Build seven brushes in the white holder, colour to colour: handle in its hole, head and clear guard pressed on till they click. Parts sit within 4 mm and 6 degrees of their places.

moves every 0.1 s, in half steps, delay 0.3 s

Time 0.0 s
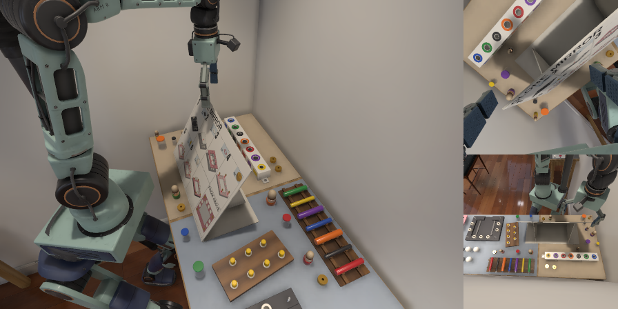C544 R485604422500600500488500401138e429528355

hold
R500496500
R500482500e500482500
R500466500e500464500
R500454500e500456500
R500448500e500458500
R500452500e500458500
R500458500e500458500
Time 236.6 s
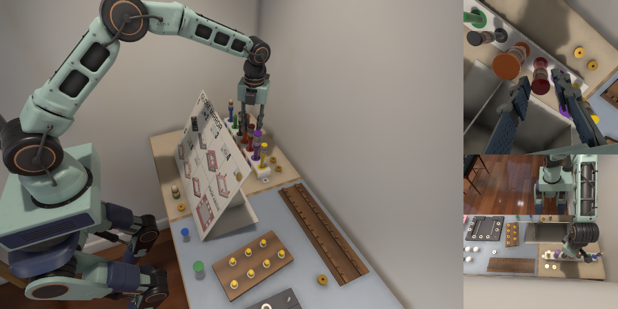C544 R520640426500600500596500471037e444539394

R492424494
R482418486e472466488
R470418476e461458483
R458420469e453450474
R451420460
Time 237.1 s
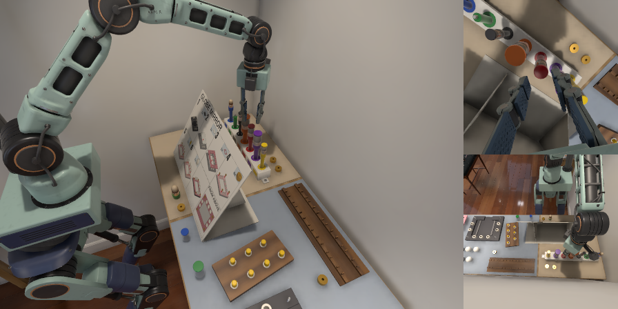C544 R518623425501600500596499471037e439533391

R447424457
R440434455499498502500
R435446454499496502500
R429466451500492502500
R420484449500488502500
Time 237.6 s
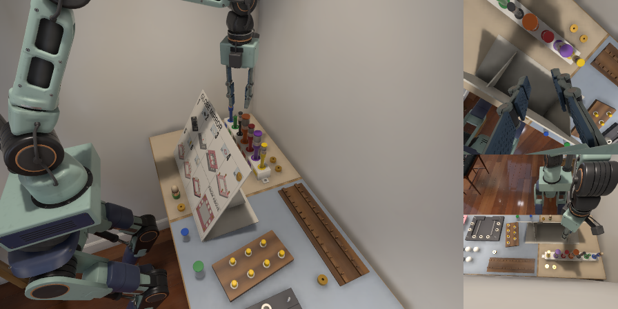C544 R505602414501600500596499472037e424518381

R418502450500482500500
R420518449502476501500
R427536452502468501500
R433552454504458501500
R441568461505448503500
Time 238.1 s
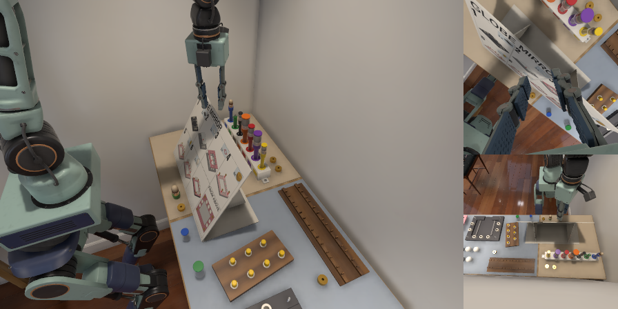C544 R484599400501600502599499486037e404508365

R445578460505442503504
R449580461505442503500
R447578459505442503500
R447578459505442503500
R447578461505442503500
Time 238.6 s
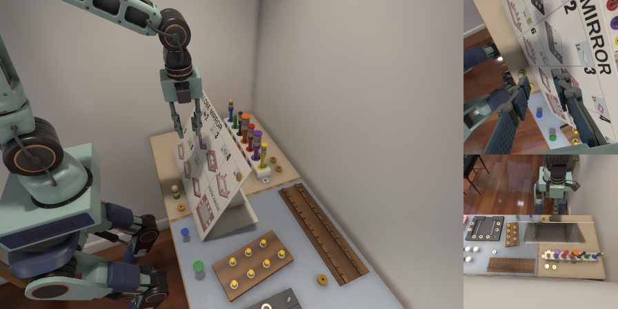C544 R466620387497600507592500539041e396506358

R455582468505450503500
R465586474503460503500
R477584481500474502500
R487576491500486500500
R495556497500494500500
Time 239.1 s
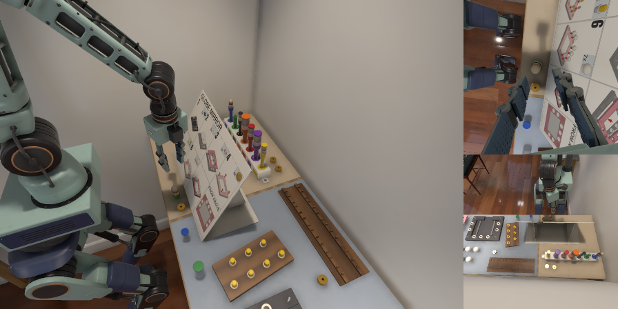C544 R454641378490599509567500574041e403507360

R500536498
R502516500
hold
hold
hold
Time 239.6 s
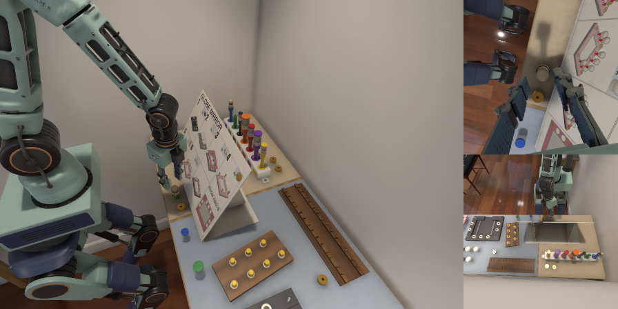C544 R453655377489599508562500578041e414511366

R500512500
R500528500e525512517
R500546500e544520522
R500560502e562528518
R500560500e564530509
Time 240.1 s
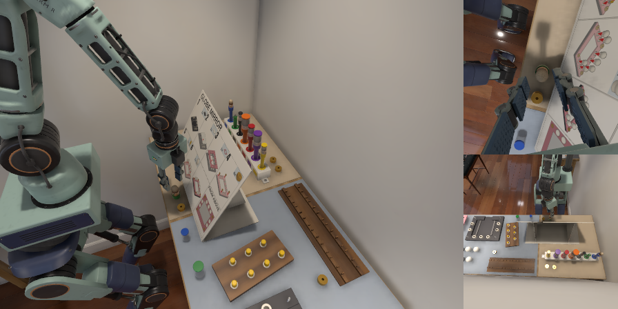C544 R453657377489599508562500578041e417512367

R500552500e553528499
R500534500e535520492
R500516500e518510489
R500504500e506502492
Re501500498
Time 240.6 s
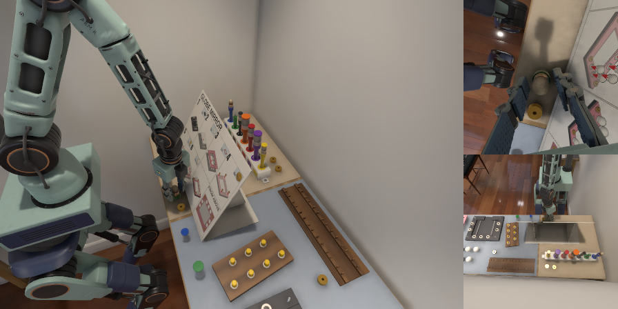C544 R453672377489599508562501578041e432519370

R500500500
R500500500502500500475
hold
R500500500500500500500
hold
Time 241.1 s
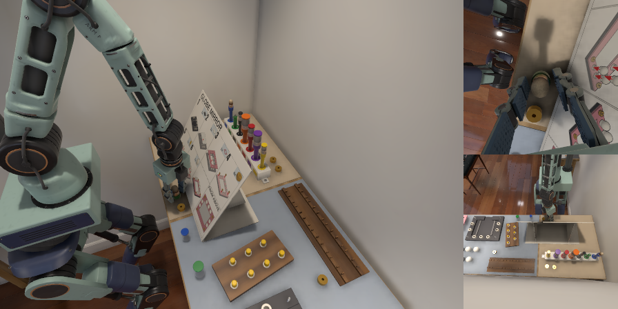C544 R453672377489599509562500578040e433519368

hold
hold
hold
hold
R500490500
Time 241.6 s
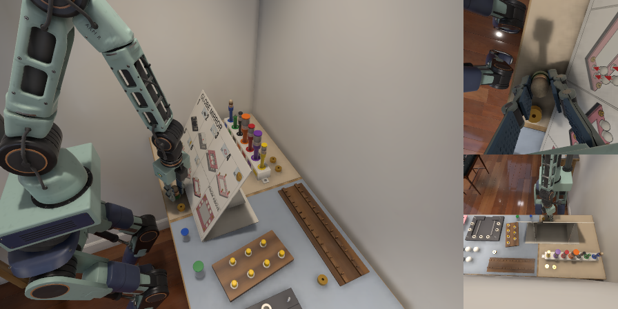C544 R453672377489599509562500578027e433519368

R501476504500502500500
R505454511503504495500
R511434522506506492500
R519418537509510487500
R526410549512514483500
R530406555514516480500
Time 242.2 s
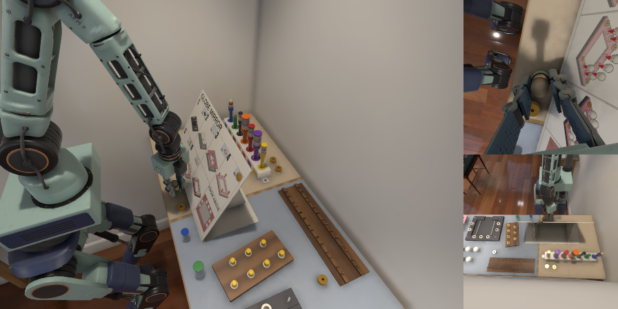C544 R454662380493599512564496577027e422513366

R532404558516516482500
R531406558517516484500
R533404560517516486500
R531404558518516488500
R531404558516516490500
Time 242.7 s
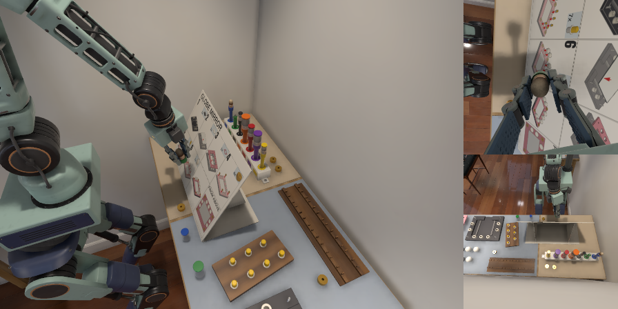C544 R462637394512596524572475564027e396506357

R531406558515514492500
R533406560515514492500
R537412559515514494500
R542420562516512496500
R555442565512510499500
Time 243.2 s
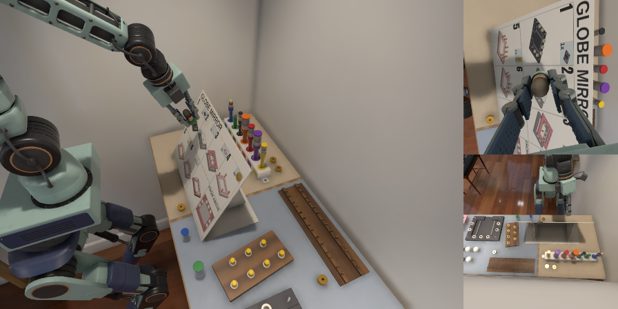C544 R470610411525590534578460548027e383505351

R566464568508510500500
R572486567505508505500
R571504565504510507500
R559524558501514512500
R543538551500518516500
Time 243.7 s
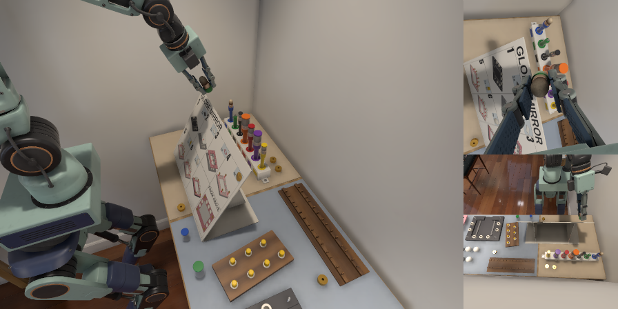C544 R486596429528588539583457536027e395506359

R529552544496522519500
R524560541495526522500
R520564542495526522500e559536564
R520566542495526522500
R520564542493528520500
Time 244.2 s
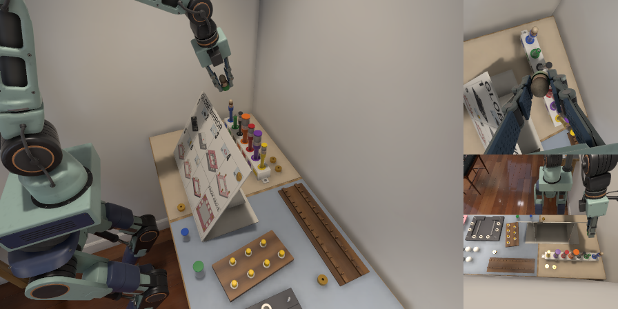C544 R497607443519593532594473521027e415512374

R522564542492530518500
R523566544491530514500
R521568544493530514500
R520564538493528512500
R515558529494522510500
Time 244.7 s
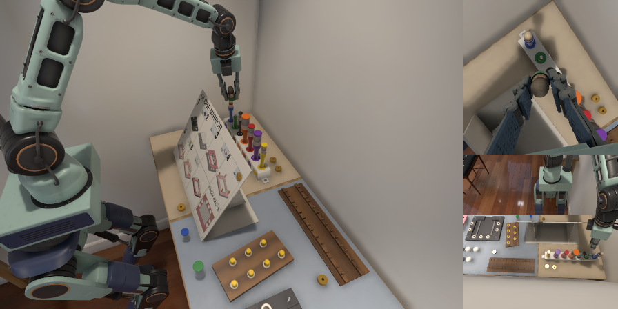C544 R503626455508598520600493495027e430527393

R509544520495514505500
R507528511497508503500
R503512503
hold
hold
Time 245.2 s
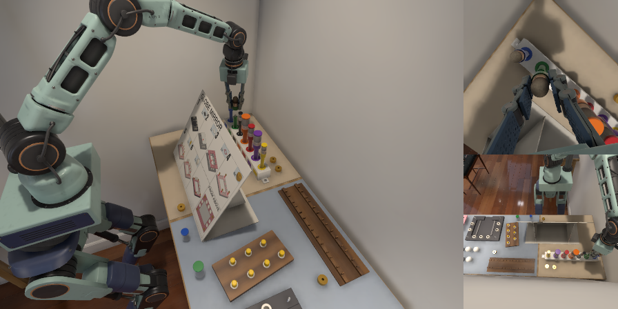C544 R506639463503599513597500477027e438541404

R500500500
R500502500
R500506500
R498512500
R498522500
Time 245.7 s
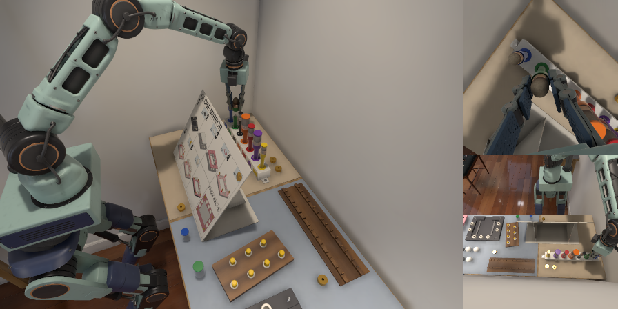C544 R506640463503599513597500477027e438541404

R498528499
R498528499
R500524500
R500522500
R500522498
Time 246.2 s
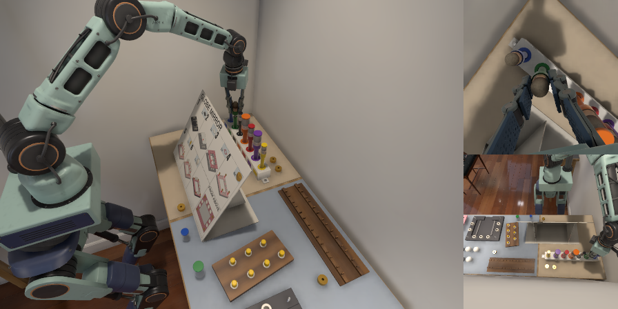C544 R506646462503599513597500477027e439542405

R500522498
R500518500
R500518500
hold
hold
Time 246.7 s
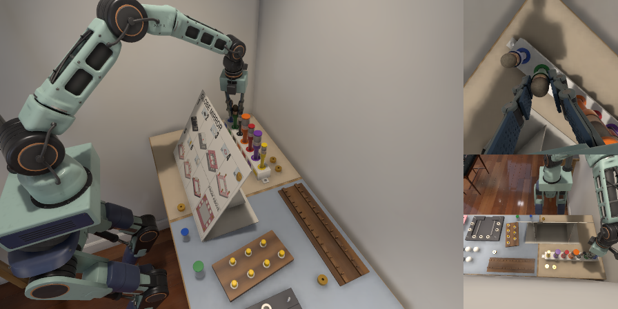C544 R506648463504599514597500478027e439543405

R500510498
R500502498499500502512
hold
R500500498
R500498500
R500496500
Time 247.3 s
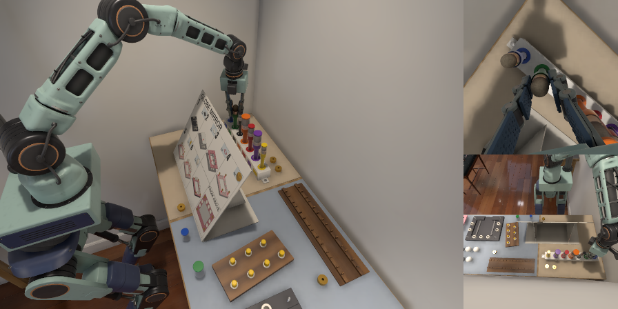C544 R506649462503599513597500478034e440544405

R500490500
R500476500
R500456500
R500436498
R497424486
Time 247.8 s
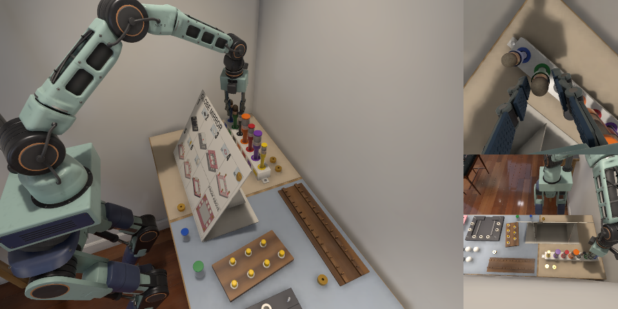C544 R506646462503599513597500478039e439543404

R495420470500502500500
R492420449
R487420431500502500497
R485420419e460444452
R484422415498502500500
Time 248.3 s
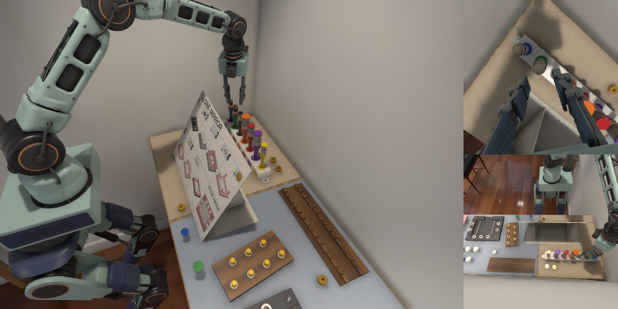C544 R505626456503599514597500477039e434532397

R482424416499502502500
R481428414499502502500
R476436409498504500500
R468452409498504500500
R457470406499506502500
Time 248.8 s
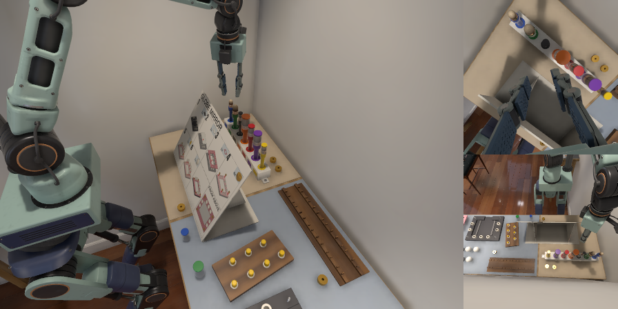C544 R501604433504599514597500474036e422518382

R448488405499508502500
R442500405498508500500
R442508403500508500500
R448522405500506502500
R458538409499504502500
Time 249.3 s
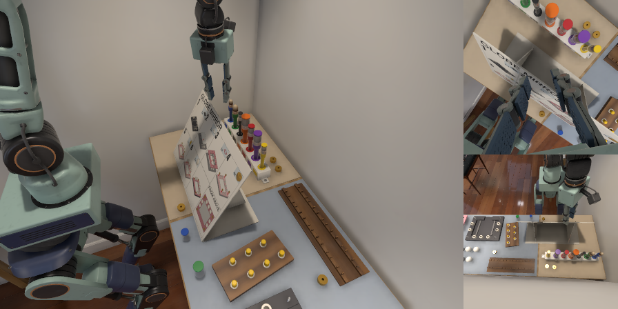C544 R489597406505599513595500468036e405508365

R467558415
R474572416
R476580419
R476582419
R478582419
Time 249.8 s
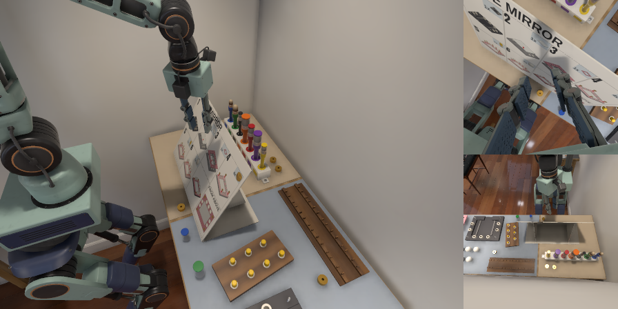C544 R478610382505599514594500466036e395506356

R478580419
R478580419
R476580419
R476582419
R479582421
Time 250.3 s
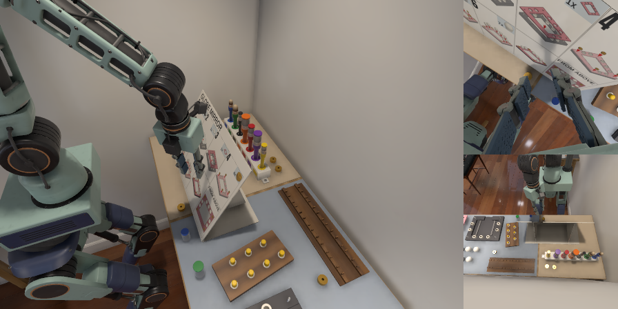C544 R472632359504599514594501466036e402507356

R482578432
R485570448
R490552467
R494534485
R497516497
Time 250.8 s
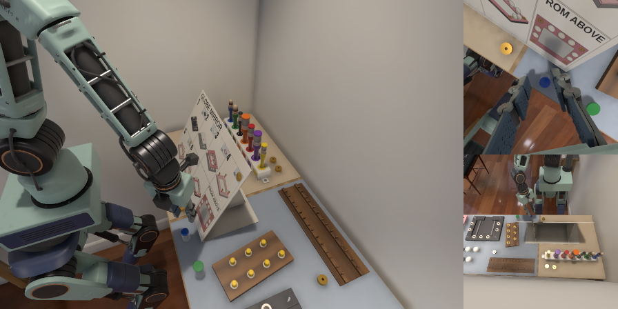C544 R467654340504599514594501465036e420512354

hold
hold
R500508500498500500500
R500518500
R500532500
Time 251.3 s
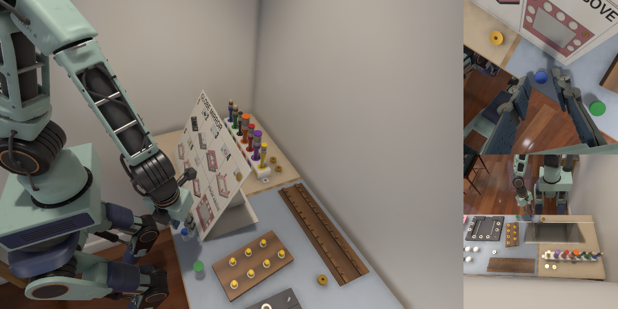C544 R466659338505599514594500465036e425514352

R500542498500502498500
R500540498e535520490
R500532498e529518493
R500520500e519512491
R500510500e508504492
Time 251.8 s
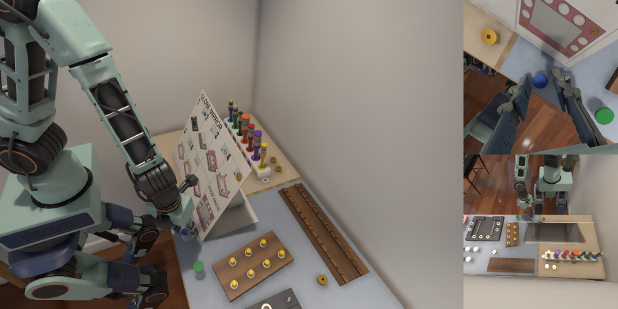C544 R466667337505599513594500465036e433518350

Re501502498
hold
R500500500
R500500500500500500475
hold
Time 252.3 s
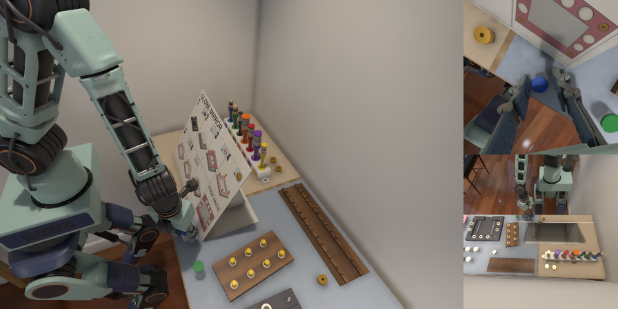C544 R466670337505599513594500465036e435520349

hold
hold
hold
hold
hold
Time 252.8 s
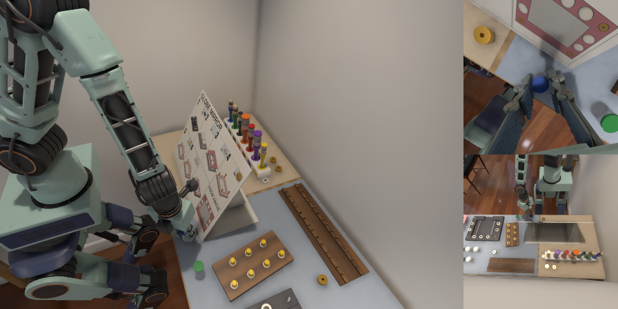C544 R466670337505599513594500465022e435520349

hold
R501490504
R503474512
R505454530
R509438547
R514424567
R515418579500498502500
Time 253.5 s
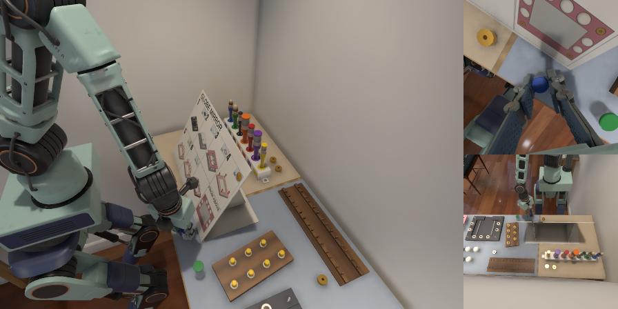C544 R466666339505599513594499465022e430517353

R516416585
R519416586
R517416586
R517414586502498500500
R517416586
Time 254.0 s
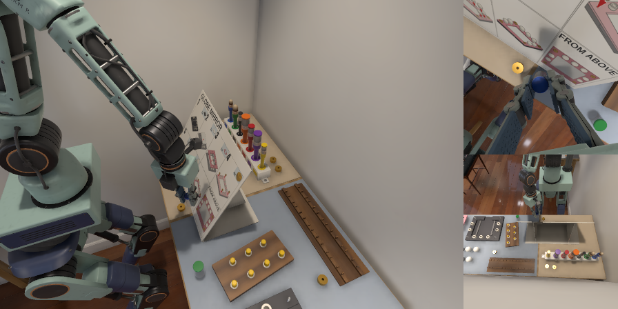C544 R470645359505599512594500465022e408508360

R517418586502498501500
R517416588
R517416586
R517416586
R519418586502498500500
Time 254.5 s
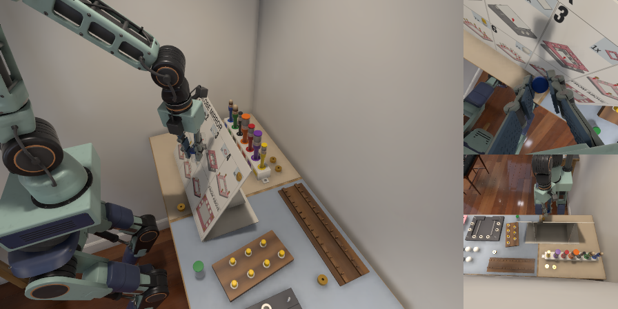C544 R474621383505599512594500466022e397506358

R524426589
R528436592500498502500
R538458598500498502500
R547480602
R549506601502498500500
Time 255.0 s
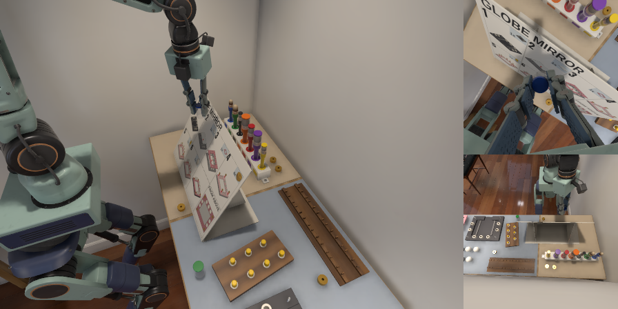C544 R479599407505599512594500467022e400507363

R547528600
R538548600
R532564599503498497500
R529570596e544546570
R527572596502498500500
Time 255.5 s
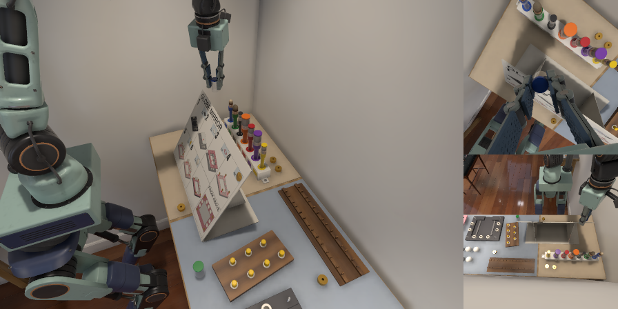C544 R490598434503599512595501469022e416515382

R527574596
R529574594501498498500
R525570585
R521566571
R516552548504498499500
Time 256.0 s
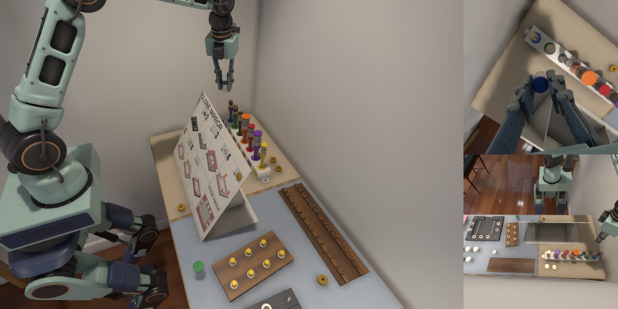C544 R497617461503599512595501470022e428532402

R508534525
R504514507502500500500
R502504501
hold
hold
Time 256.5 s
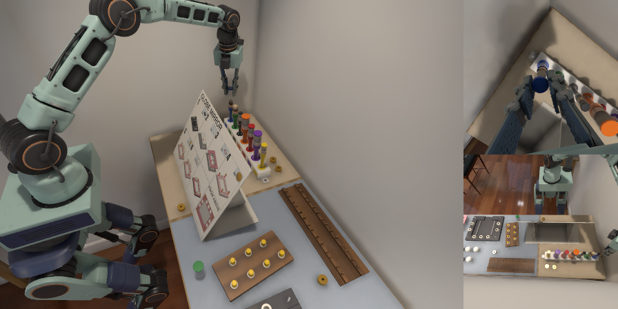C544 R501631475504599513596500471022e434543409

hold
hold
R500506498
R500514498
R500526498
R500534498
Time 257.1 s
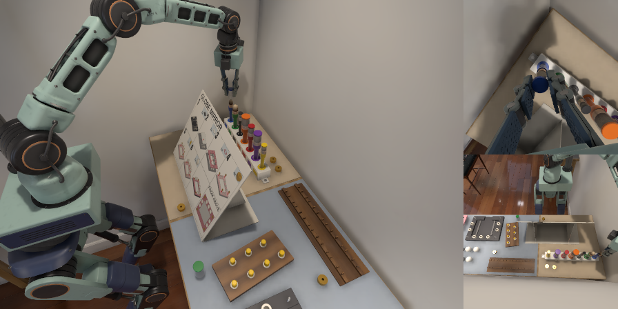C544 R501631475504599513596500471022e434543409

R500536498
R500532498
R500528500
R500524500
R500520500
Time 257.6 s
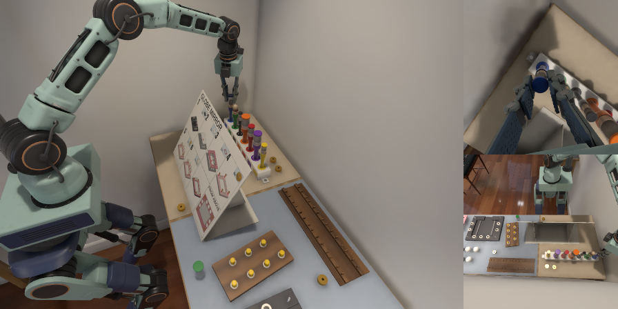C544 R501640474504599513596500471022e435545410

R500522500
R500526500
R500528498
hold
hold
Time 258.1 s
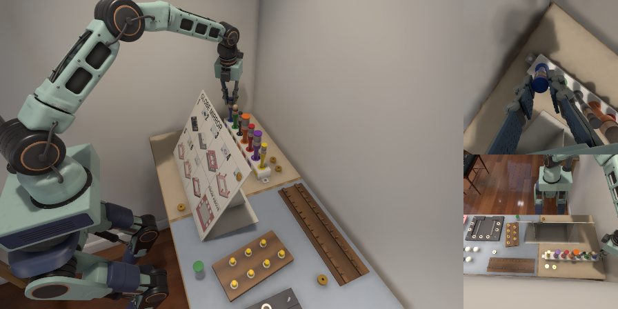C544 R501642475504599514596500471022e435546411

R500516498
R500504498498500500512
R500502498
hold
hold
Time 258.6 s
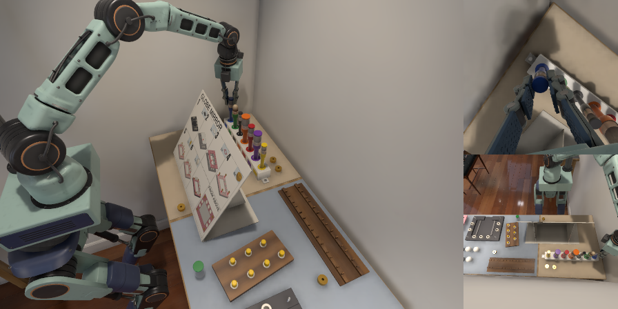C544 R501642474504599514596500471022e435545410

R500496500
R500486500
R500474500
R500454500
R500438498
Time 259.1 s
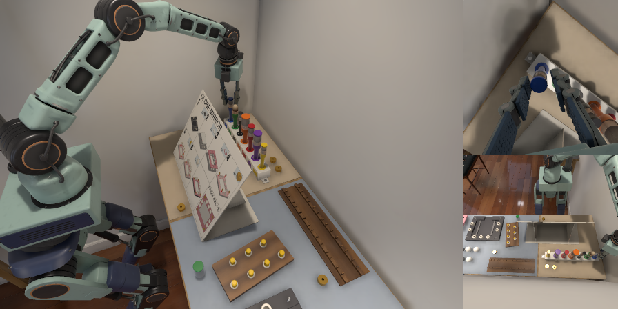C544 R501641474504599513596500471034e435545410

R498428484499506502500
R496428468499514502507
R493438446496522501500e470456478
R489446431494530501500
R490450422495534503500
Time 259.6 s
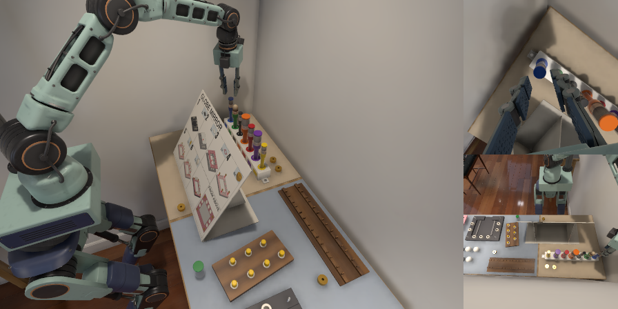C544 R501625471504599513594500466037e432538406

R490452414495536503500
R489452410495538503500
R488452415495536503500
R490454414495536505500
R489454412495536505500
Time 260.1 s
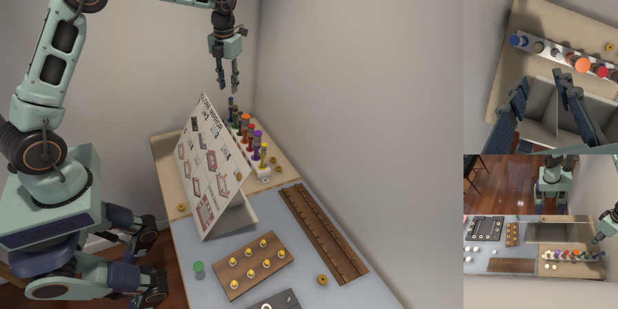C544 R498610449506600507578500438041e422524396

R484460409495536505500
R478468407497534505500
R471478398497532505500
R468488393497530505500
R466500393497526505500
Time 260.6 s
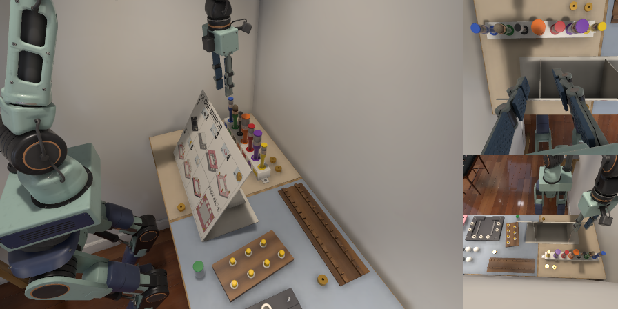C544 R495599424503600503553500415041e414515383

R468512393497522505500
R475528395497516503500
R481544397499510502500
R484556401
R489562402498500500500
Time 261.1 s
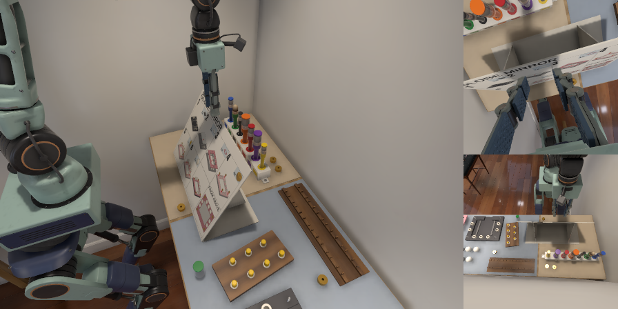C544 R487600394501600501532500405041e405508368

R491564401
R490564400
R489564402
R489564402e526506504
R489564402
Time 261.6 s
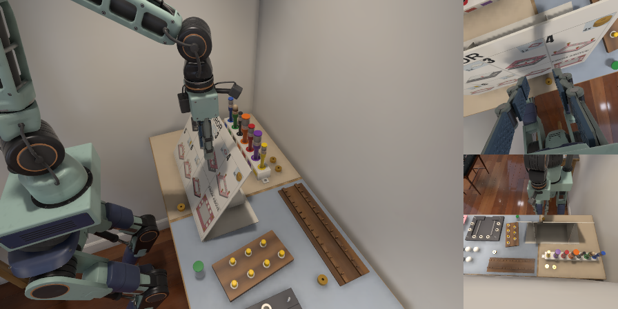C544 R484617366500600501530501405041e405508363

R491564401
R490564400
R490566400
R491566401
R489564404
